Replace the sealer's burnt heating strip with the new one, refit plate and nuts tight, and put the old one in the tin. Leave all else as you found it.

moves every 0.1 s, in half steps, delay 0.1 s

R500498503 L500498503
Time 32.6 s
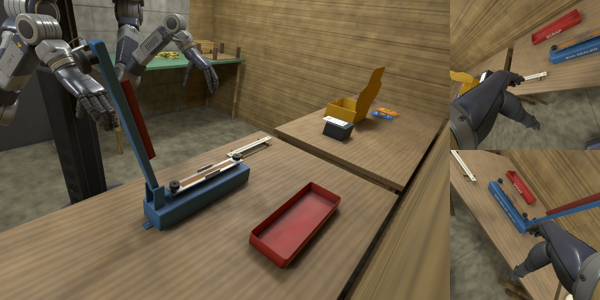C530 R417574406500600500594500466096t515488623i521606624m504606625r487607622l472604602e338578419 L478569489500600500406500534096t515512623i521394624m504394625r487393622l472396602e401572507

Le510506510
Le523518525
Le530522535
Le533520535
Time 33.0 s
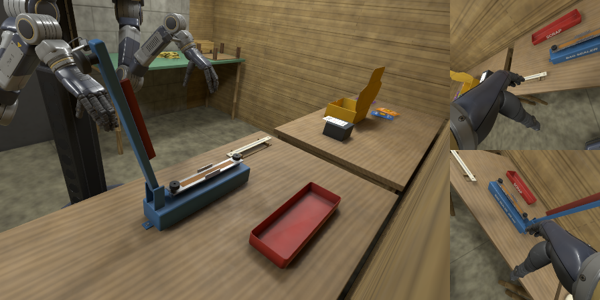C530 R417574406500600500594500466096t515488623i521606624m504606625r487607622l472604602e338578419 L478569489500600500406500534096t515512623i521394624m504394625r487393622l472396602e405575512

Le532518534
Le532516534
Le529512533
hold
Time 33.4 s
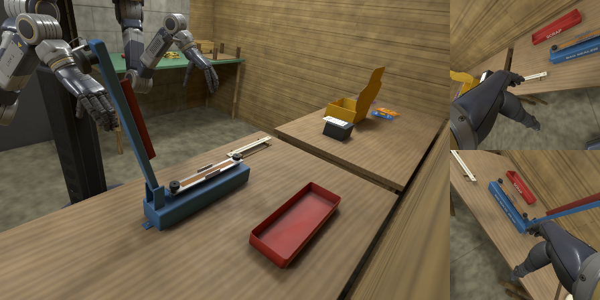C530 R417574406500600500594500466096t515488623i521606624m504606625r487607622l472604602e338578419 L478569489500600500406500534096t515512623i521394624m504394625r487393622l472396602e411578517

hold
hold
hold
R497490502e500492500 L498490501e504492502
R498474504e500476500 L498474504e504476502
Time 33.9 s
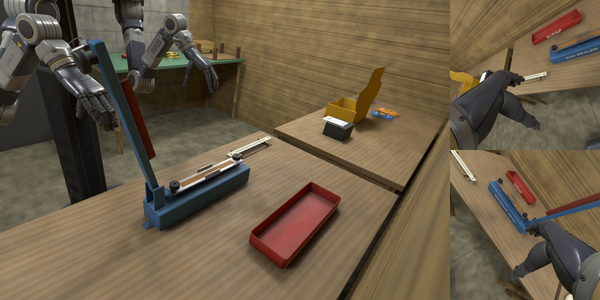C530 R416573406500600500594500466096t515488623i521606624m504606625r487607622l472604602e338577419 L478568489500600500406500534096t515512623i521394624m504394625r487393622l472396602e413578520

R500458503e502460496 L498460504e503462500
R500450503e503454493 L498452504e503456498
R500452503e503454493 L500452503e502454496
R500458503e500458500 L500458503e500458500
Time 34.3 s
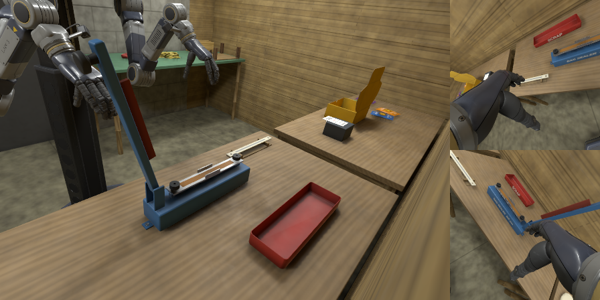C530 R417564406500600500594500466096t515488623i521606624m504606625r487607622l472604602e339570418 L478559489500600500406500534096t515512623i521394624m504394625r487393622l472396602e413571520

R498472501e497470510 L498474501e496470505
L498490504
R498498504
hold
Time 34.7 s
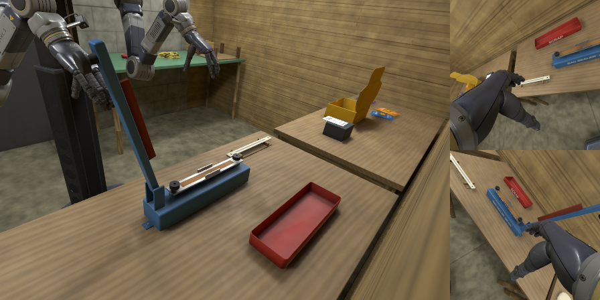C530 R417560406500600500594500466096t515488623i521606624m504606625r487607622l472604602e338564419 L478555489500600500406500534096t515512623i521394624m504394625r487393622l472396602e413565520

hold
hold
B501500499
B505502492
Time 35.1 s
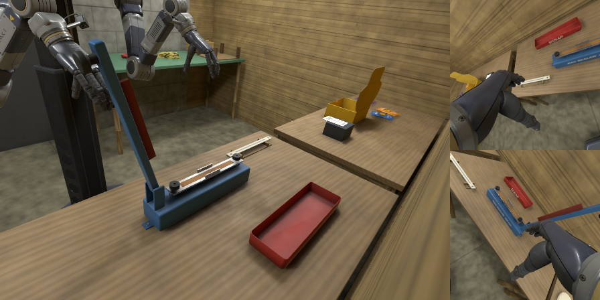C530 R417560406500600500594500465096t515488623i521606624m504606625r487607622l472604602e338564419 L478555489500600500406500535096t515512623i521394624m504394625r487393622l472396602e413565520

B513505480
B521508467
B529511456
B535513447
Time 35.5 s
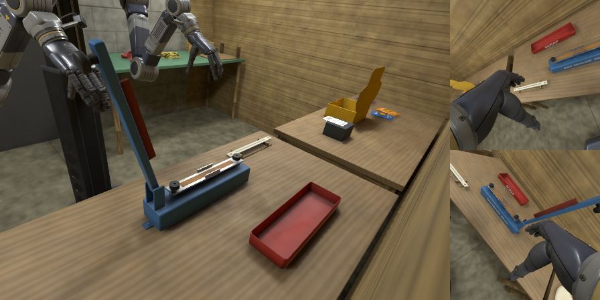C530 R415560402500600500591500459096t515488623i521606624m504606625r487607622l472604602e339564420 L482554480500600500409500541096t515512623i521394624m504394625r487393622l472396602e419565517

B540514439
L500500500 B544515433
B547516428
B549517426
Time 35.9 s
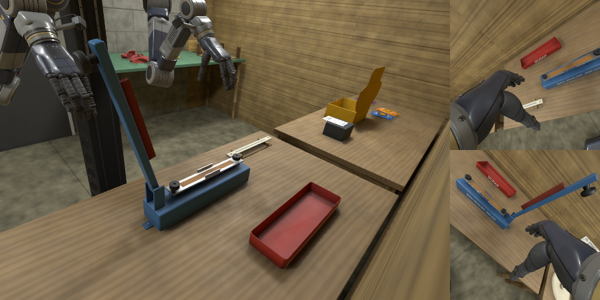C530 R412560390500600500579500439096t515488623i521606624m504606625r487607622l472604602e341564426 L495555451500600500421500561096t515512623i521394624m504394625r487393622l472396602e442565500

B549516426
B547516428
B544515432
B541514438
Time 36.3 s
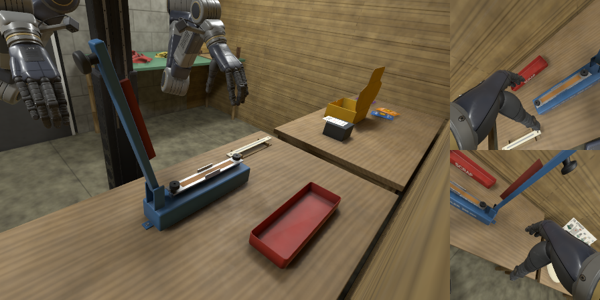C530 R405560379500600500564500423096t515488623i521606624m504606625r487607622l472604602e344564430 L500555420500600500436500577096t515512623i521394624m504394625r487393622l472396602e459565479

B536512446
B529510455
B521508466
B514506478
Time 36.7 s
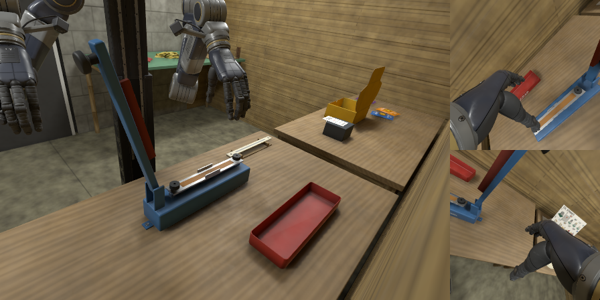C530 R400560373500600501553501415096t515488623i521606624m504606625r487607622l472604602e346564432 L499555401500600500447500585096t515512623i521394624m504394625r487393622l472396602e466565467

B506503490
hold
hold
hold
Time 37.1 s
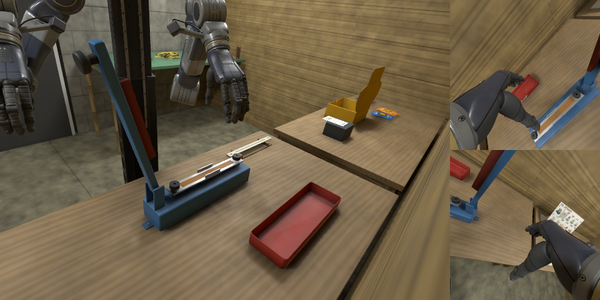C530 R398560373500600500551500414096t515488623i521606624m504606625r487607622l472604602e346564433 L498555398500600500449500586096t515512623i521394624m504394625r487393622l472396602e468565463

hold
hold
hold
hold
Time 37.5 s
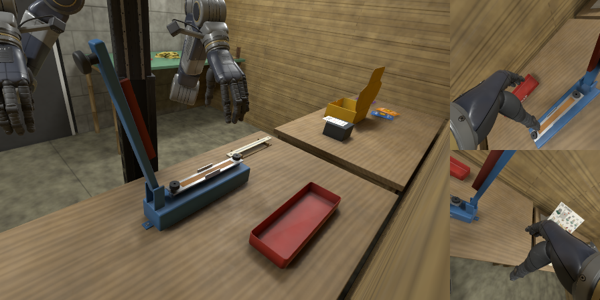C530 R399560372500600500551500414096t515488623i521606624m504606625r487607622l472604602e346564432 L499555398500600500449500586096t515512623i521394624m504394625r487393622l472396602e468565463

hold
hold
E501500
E514504
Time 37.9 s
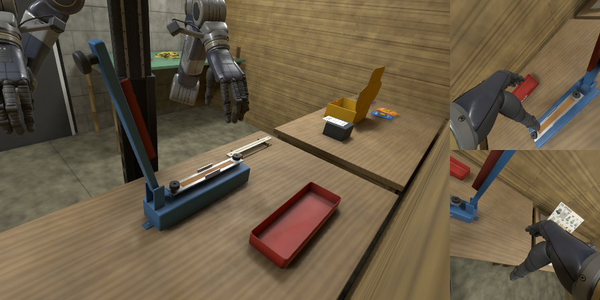C530 R398560373500600500551500414096t515488623i521606624m504606625r487607622l472604602e346564432 L498555398500600500449500586096t515512623i521394624m504394625r487393622l472396602e468565463

E542510
E573518
E596524
E600525
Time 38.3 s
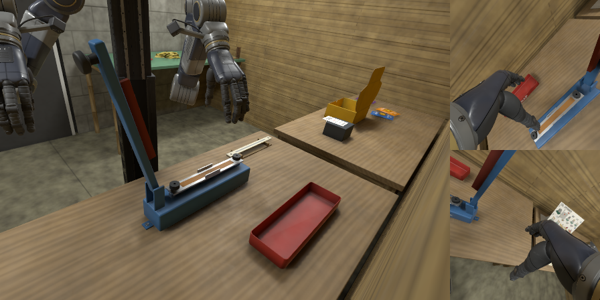C530 R398560373500600500551500414096t515488623i521606624m504606625r487607622l472604602e346564432 L498555398500600500449500586096t515512623i521394624m504394625r487393622l472396602e468565463

E583521
E551513
hold
hold
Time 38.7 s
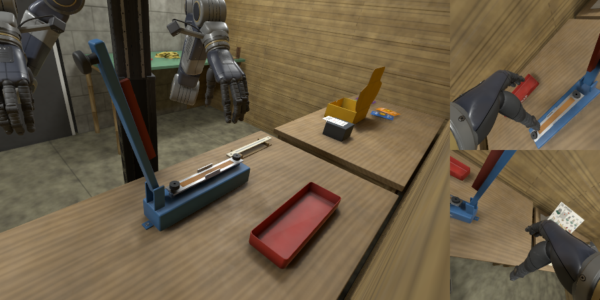C530 R398560373500600500551500414096t515488623i521606624m504606625r487607622l472604602e346564432 L498555398500600500449500586096t515512623i521394624m504394625r487393622l472396602e468565463

hold
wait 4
Lr500502501
Li501500500m501500500r500525500l501510505
Li502500500m502500500r501555484l504540505
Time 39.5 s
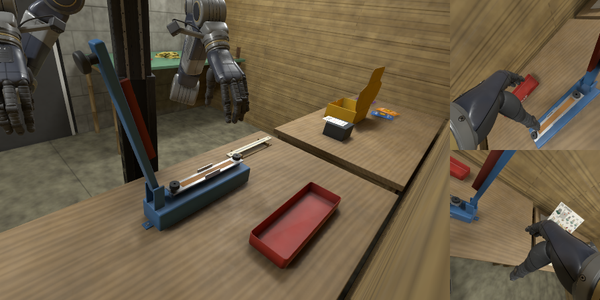C530 R398560373500600500551500414096t515488623i521606624m504606625r487607622l472604602e346564432 L498555398500600500449500586096t515512623i521394624m504394625r487395622l472396602e468565463

Li502500500r502558458l507562483
Lr502536447l506550456
Ll503522457
Ll500501478
